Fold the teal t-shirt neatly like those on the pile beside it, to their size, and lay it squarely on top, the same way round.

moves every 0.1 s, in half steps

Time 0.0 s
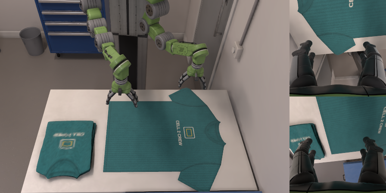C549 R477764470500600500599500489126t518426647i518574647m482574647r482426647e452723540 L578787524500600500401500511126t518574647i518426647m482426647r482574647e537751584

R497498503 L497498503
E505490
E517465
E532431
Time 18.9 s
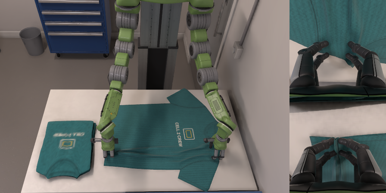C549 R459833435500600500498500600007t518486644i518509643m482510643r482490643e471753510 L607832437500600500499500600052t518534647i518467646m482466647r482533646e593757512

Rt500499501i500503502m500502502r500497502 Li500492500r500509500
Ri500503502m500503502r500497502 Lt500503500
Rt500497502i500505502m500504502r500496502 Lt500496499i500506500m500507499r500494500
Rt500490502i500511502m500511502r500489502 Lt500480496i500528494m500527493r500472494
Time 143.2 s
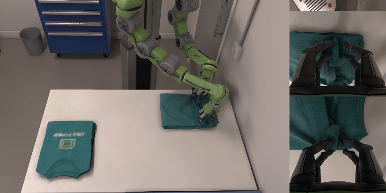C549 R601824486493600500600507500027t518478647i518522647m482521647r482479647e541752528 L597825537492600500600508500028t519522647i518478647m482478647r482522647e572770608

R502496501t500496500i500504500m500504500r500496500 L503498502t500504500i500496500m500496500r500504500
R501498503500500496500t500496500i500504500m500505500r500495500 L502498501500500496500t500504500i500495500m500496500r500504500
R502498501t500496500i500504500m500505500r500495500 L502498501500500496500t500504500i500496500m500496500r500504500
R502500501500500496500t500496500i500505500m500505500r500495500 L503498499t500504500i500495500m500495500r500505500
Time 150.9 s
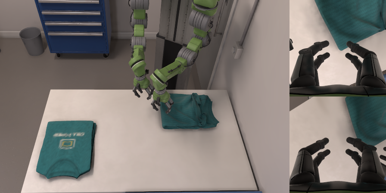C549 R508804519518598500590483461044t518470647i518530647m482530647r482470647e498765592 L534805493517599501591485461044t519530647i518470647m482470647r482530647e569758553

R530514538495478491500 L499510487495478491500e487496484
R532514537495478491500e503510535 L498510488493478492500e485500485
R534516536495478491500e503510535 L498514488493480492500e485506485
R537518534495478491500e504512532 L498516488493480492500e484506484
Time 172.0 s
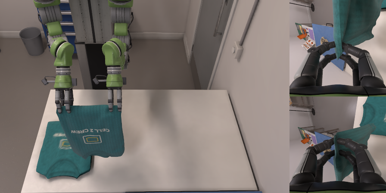C549 R419725422503574433496567574000t519490644i518505642m482508643r482490644e395721525 L472725425504574433496567574003t517510644i518492644m482493643r482509644e470736519

R435500458 L437498457
R437500459496500500500 L437500459496502500500
R437502459 L437500459
R435504458 L437504459
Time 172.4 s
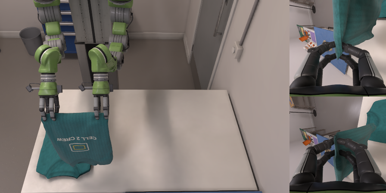C549 R406725413503573432497568573000t519490644i518505642m482508643r482490644e388720520 L458725415503573432497568573003t517510644i518492644m482493643r482509644e463732514

R435504458496500500500 L437504459496500502500
R437506461 L437506459
R441506465496502500500e470486479 L441506461494502500500e482488490
R443506467496502500500 L445508465
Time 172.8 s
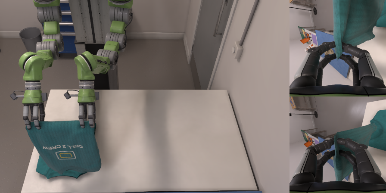C549 R392727403503572431497569572000t519490644i518505642m482508643r482490644e382718515 L445727405503572431497569572003t517510644i518492644m482493643r482509644e456727510

R449508471 L449508469496500502500
R455508473496500500500 L453506473496500502500
R461508475496500500500 L463506475
R464506479496500500500 L466506479496500500500
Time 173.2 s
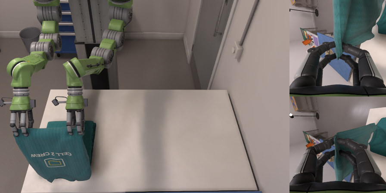C549 R382729396503571430498570571000t519490644i518505642m482508643r482490644e377717511 L435729398503571430498570571003t517510644i518491644m482493643r482509644e451721508

R468502483 L472506483
R474502487 L476504485496500502500
R480500492496500500500 L482502490
R486502494 L486500494
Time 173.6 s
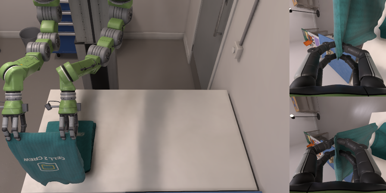C549 R376730392503570428498572570000t519490644i518505642m482508643r482490644e374716509 L429730394503570429497571570003t517510644i518491644m482493643r482509644e448718507

R492500498 L492500498
R494498500 L496498500498502500500
hold
hold
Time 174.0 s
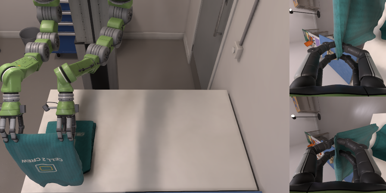C549 R374731391503569428498572569000t519490644i518505642m482508643r482490644e373716509 L427730393502570428498572569003t517510644i518491644m482492643r482509644e447716507

hold
hold
hold
R506498504 L506500506
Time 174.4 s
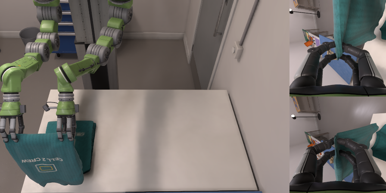C549 R374731391503569428498572569000t519490644i518505642m482508643r482490644e373716509 L427731393502569428498572569003t517510644i518491644m482492643r482509644e447716507

R506498506 L508500506
L508498506
R504496504
hold
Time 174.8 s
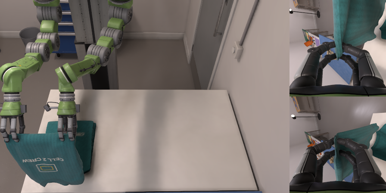C549 R375731391503569428498572569000t519490644i518505642m482508643r482490644e373716509 L428731393502570428498572570003t517510644i518491644m482492643r482509644e448717507

hold
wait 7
R500500504 L502500504
L502502504
R502504504 L502504504
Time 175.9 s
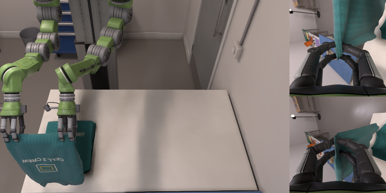C549 R375731391503569428498572569000t519490644i518505642m482508643r482490644e373716509 L428731393502569428498572569003t517510644i518491644m482492643r482509644e448717507

R502508504 L502508506
R502512506 L502512506
R502514506 L502516506
R502518506 L504518506
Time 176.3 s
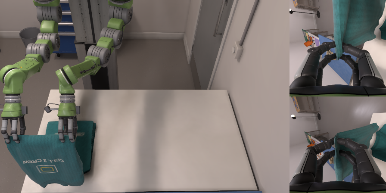C549 R375734392503569428498572569000t519490644i518505642m482508643r482490644e373718510 L428734393502569428498572569003t517510644i518491644m482492643r482509644e448720507

R502524504 L504522506
R502526504 L502526506
R502530506 L502530508
R502530508 L502532508
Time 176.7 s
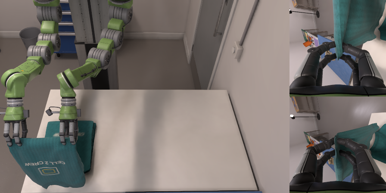C549 R375740392503569428498572569000t519490644i518505642m482508643r482490644e373722510 L428740394502570428498572569003t517510644i518491644m482492643r482509644e448724508

R500534510 L502534510500498502500
R500536514 L502536514
R500538518502500502500 L502538520500498500500
R501538524 L501540526502498500500
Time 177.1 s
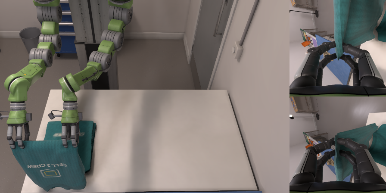C549 R375747393503570428498572569000t519490644i518505642m482508643r482490644e373729513 L428747395502570428497572570003t517510644i518491644m482492643r482509644e448731510

R501536526502498500500 L501538528
R501536530502498500500 L501534530502500500500
R499532532504500500500 L499532532502500500500
R499532534 L499532534504500500500
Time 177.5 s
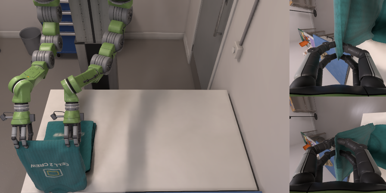C549 R375756399503571430497570571000t519490644i518505642m482508643r482490644e373736517 L428756401503571430497570571003t517510644i518491644m482493643r482509644e448740514

R499530534502500500500 L501530536
R501528536504498500500 L501528536
R501526538 L499528538504498502500
R499526540504500500500 L499524540
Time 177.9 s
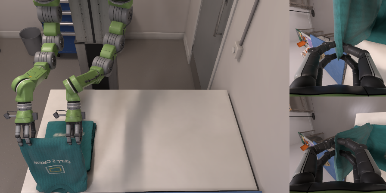C549 R374762407503573431497569573000t519490644i518505642m482508643r482490644e373742523 L427762409503573431497569572003t517510644i518492644m482493643r482509644e449748519

R499524540504500500500 L501524540504500500500
R499520540504500500500 L501522540504500500500
R499520542504500502500 L499520542506500500500
R501520542506500502500 L499520542
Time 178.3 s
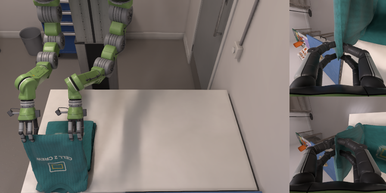C549 R374767415502574433497567574000t519490644i518505642m482508643r482490644e373748530 L427767417502575433497567575003t517510644i518492644m482493643r482509644e449754524

R501520542506500500500 L501522542504500500500
R501522540506500500500 L501522540506498500500
R499524538 L499522538506498500500
R499524538504500500500 L499524538506500500500
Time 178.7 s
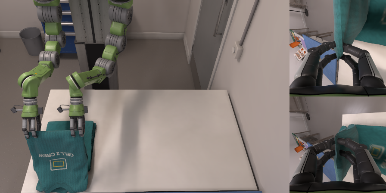C549 R374772423502577436497564577000t519490644i518505642m482508643r482490644e373752536 L427772425503577436497564577003t517510644i518492644m482493643r482509644e450759530

R499526538506500500500 L499526538
R501526538506498500500 L501526538504500502500
R501526538506498500500 L501526536506498502500
R499526536506500500500 L499526536506498500500
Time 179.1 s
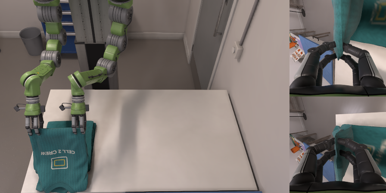C549 R373778431503579439497561579000t519490644i518505642m482508643r482490644e373756542 L426778433502579439497561579003t517510644i518492644m482493643r482509644e451764535

R499528534506500500500 L499528536506500500500
R501530536506500500500 L501530536506500500500
R501528536506500500500m500461471e501502528 L501530536506500500500e504512510
R501528536 L499528536506500500500
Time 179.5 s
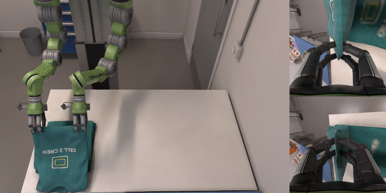C549 R373785438502581442497558581000t519490644i518505642m482508643r482491644e373758548 L426785440502582442497558581003t517510644i518492644m482493643r482509644e452768540

R499528536506500500500 L499528536
R499530536506500500500 L499530536504498500500
R499528534506500502500 L501530534506498500500
R499528534506500502500 L501528534508500502500
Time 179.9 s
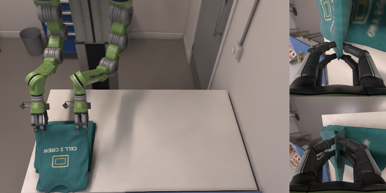C549 R373791445502584445497555583000t519490644i518505642m482508643r482491644e373761554 L426791447503583445497555583003t517510644i518492644m482493643r482509644e453772545

R501528534506498500500 L499528534506500502500
R499528536506498500500 L499528536506500500500
R499528536506500500500 L499528536506500500500
R499528534506500500500 L499528534506500500500
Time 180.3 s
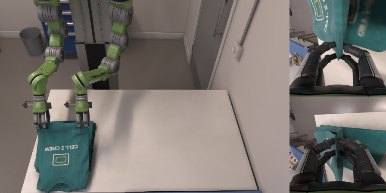C549 R372797451502585448496552585000t519490644i518505642m482508643r482491644e373763560 L426797454502586448497552585003t517510644i518492643m482493643r482510644e455775550

R499530534508500500500 L501530534506500500500
R499530534508500500500 L501530534506500500500
R501530534506500500500 L499532534506498500500
R501530534506500500500 L499530532506498500500
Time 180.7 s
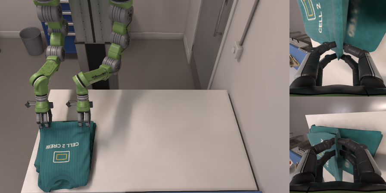C549 R372804459502588453497547588000t519490644i518505642m482508643r482491644e373765565 L425804461502588452497548588003t517510644i518492643m482493643r482510644e456778555

R499530534506500500500 L499528532506500502500
R499528532506500500500 L499528532506500502500
R499526528 L499528530506500500500
R499524526504500500500 L499524526504500500500
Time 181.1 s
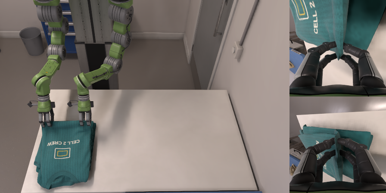C549 R372810465502590456497544590000t519490644i518505642m482509643r482491644e373767570 L425810467502590456496544589003t517510644i518492643m482493643r482510644e458780560

R499522524504500500500 L501522524504500500500
R499520522504498500500 L501520522
R500518520 L500518520502500500500
R502514518502500500500 L500516518504500500500
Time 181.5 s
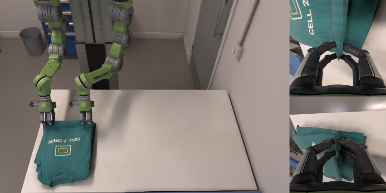C549 R372815469502591458496542591000t519490644i518505642m482509643r482491644e373768573 L425815472502590457497543590003t517510644i518492643m482493643r482510644e459782563

R502512516 L500512514
R500508512502500502500 L500508512
R500508510 L500506510
R500504506502500500500 L502504508
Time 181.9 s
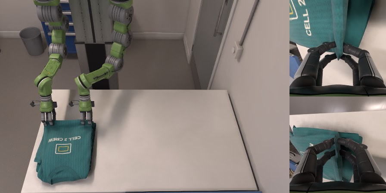C549 R372818472501591459496541591000t519490644i518505642m482509643r482491644e373768575 L425818474502591459497541591003t517510644i518492643m482493643r482510644e460782565

R502502504 L502504506
hold
hold
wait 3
R500500502 L500498500
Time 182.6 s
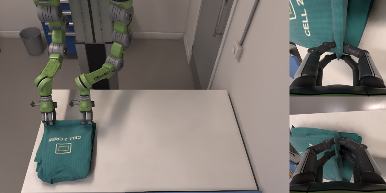C549 R372818473502591459497541591000t519490644i518505642m482509643r482491644e373769575 L425818475502591459497541591003t517510644i518492643m482493643r482510644e460782565

hold
L500498500
R500498502
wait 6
Li500539471
hold
hold
L500500504
R500500504 L500502504502500502500
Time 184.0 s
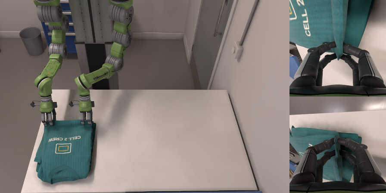C549 R372818473502591459497541591000t519490644i518505642m482509643r482491644e373769575 L424818475502591459497541591003t517510644i518492643m482493643r482510644e460782565

R500502508 L502504508
R502504512502498500500 L502504510502500500500
R502506514504500500500 L500504514
R500506516 L500506516504500500500
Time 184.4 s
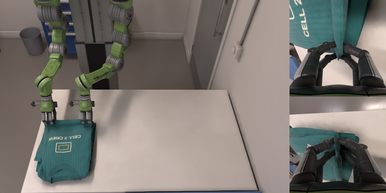C549 R371820475502592461497539592000t519490644i518505642m482509644r482491644e373769576 L424819477502592460497540592003t517510644i518492643m482493643r482510644e460783566

R500506518504500500500 L500506518
R500504518 L500504520504498500500
R500504518504498500500 L500504520
R500502518 L502504518504500500500
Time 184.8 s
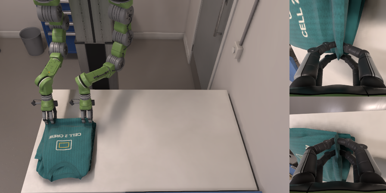C549 R371821478502593463496537593000t519490644i518506642m482509644r482491644e373769578 L424820480502593462496538592003t517511644i518492643m482493643r482510644e461783567

R502502516504500502500 L502504516
R502502514 L500504514504500500500
R500500510502500500500 L500504510
R500500506 L500504508
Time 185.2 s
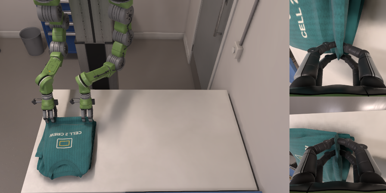C549 R371821480501593464497536593000t519490644i518506642m482509644r482491644e373769580 L424821482502593463496537593003t517511644i518492643m482493643r482510644e461783568

hold
hold
hold
R500498504 L502500504
R500496504t499524486i500469479m500466477r500535477 L502498504t501475485i500534477m500533477r500464476
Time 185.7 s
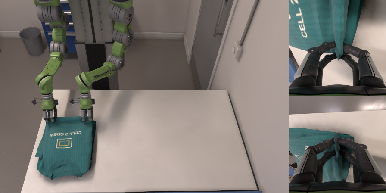C549 R371821480502593464497536593000t519490644i518506642m482509644r482491644e373769580 L424820482501593464496536593003t517511644i518492643m482493643r482510644e462783569

R500496504t500510496i500487494m500484492r500517492 Lt501489495i500516493m500515493r500482492
R500496504t500496502i500507503m500504501r500497501 L502498504t501503501i500496502m500495502r500502501
R500496506t500490502i500515504m500511502r500489502 L502498506t501510502i500487503m500487503r500510502
R502496506t500492502i500514504m500509502r500491502 L500496506t501507502i500489503m500489503r500508502
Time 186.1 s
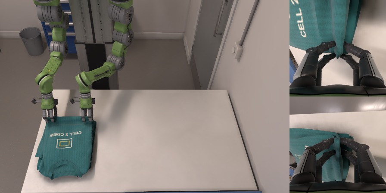C549 R371820481502593464497536593015t519483646i518515645m482516646r482484645e373768580 L424820483502593464496536593017t518518646i518485646m482485646r482516646e462783569

R502494506t500490501i500514502m500513502r500486502 L500496506t501510501i500485502m500485502r500512501
R500494506502500500500t500497501i500505501m500505501r500495501 L500496506502500500500t500503500i500494501m500495501r500504500
R500496506t500494500i500506500m500506500r500494500 L500496506t500505500i500494500m500494500r500506500
R500496506502500500500t500497500i500502500m500502500r500498500 L500496506502500500500t500501500i500499500m500499500r500502500
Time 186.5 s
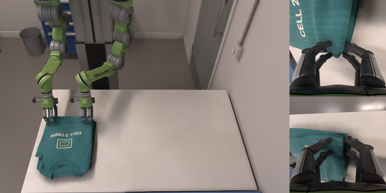C549 R371820482502594465497535594032t519476647i518524647m482524647r482476647e373768581 L424820484502594465496535594033t518524647i518475647m482476647r482523647e462783569

R502496508t500495500i500505500m500505500r500495500 L502496510t500505500i500496500m500495500r500506500
R502496510t500498500i500503500m500502500r500498500 L502496510t500502500i500499500m500498500r500502500
R502496512t500495500i500505500m500505500r500495500 L500496512502500500500t500505500i500495500m500494500r500505500
R500496514502500500500 L500496514
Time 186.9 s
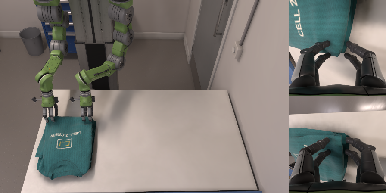C549 R371819484502594466497534594042t519471647i518529647m482529647r482471647e373768582 L424819486502594466496534594041t518529647i518472647m482472647r482528647e462783570

R500496516e500490508 L500496516502500500500e502502502
R500496516502500500500r500499500 L500496516502500500500
R500498520504500500500 L500498518504500500500
R499496522506500502500 L499498522504500500500
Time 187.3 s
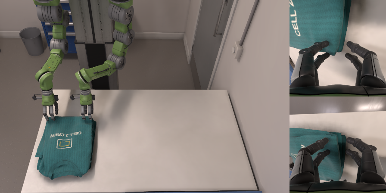C549 R371819488501595468497532595045t519469647i518530647m482531647r482470647e373766584 L424819490502595468496532595045t518530647i518470647m482469647r482530647e462783571

R499494524 L499496524504500500500
R501494526504500500500i500501500r500499500 L499494526504500500500t500501500i500499500r500501500
R499494528506500500500 L501492528506500500500
R499490528506500500500t500498500i500503500m500502500r500498500 L501490530506500500500t500502500i500498500m500499500r500502500
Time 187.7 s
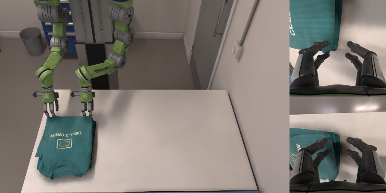C549 R371818492501596471496529596045t519469647i518531647m482531647r482469647e373765587 L424818494501596471496529596046t518531647i518469647m482469647r482530647e463783573

R497484528504500500500r500498500e502506512 L501484528506500500500t500502500i500498500m500498500r500503500
R493482526506500500500t500498500m500502500r500498500 L505482528506502500500
R487480524506502500500t500497500i500503500m500503500r500497500e502510504 L513480526504504500500t500503500i500497500m500497500r500503500
R486482520506502500500e502512500 L517480524504504500500
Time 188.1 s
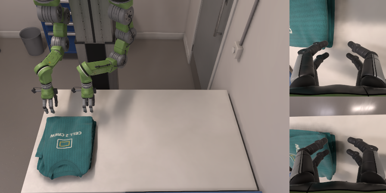C549 R369814498501597475497525597052t519466647i518534647m482533647r482466647e373766590 L425814501501597474498526597052t518534647i518467647m482467647r482534647e465783575

R490488514e500520496 L512486514
Re500528492 Le502488500
Re498532490
Re498530488 L500500502e500488502
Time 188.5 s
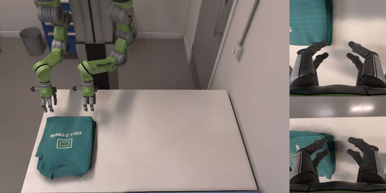C549 R368813499501597476497524597054t519465647i518535647m482534647r482465647e373771589 L426813502501597476499524597054t518535647i518465647m482466647r482534647e465782576

Rm500501500e498534488 Le500494500
R494490504t500498500i500502500m500502500r500498500 L508492508502502500500t500502500i500498500m500497500r500503500
R482484512504502500500t500499500i500501500m500501500r500499500e500504492 L522484515504506498500t500500499i500500499m500499500r500501500
R472478515506504498500t500497500i500504500m500504500r500496500e500500488 L532476519504508498500t500504500i500496500m500496500r500504500
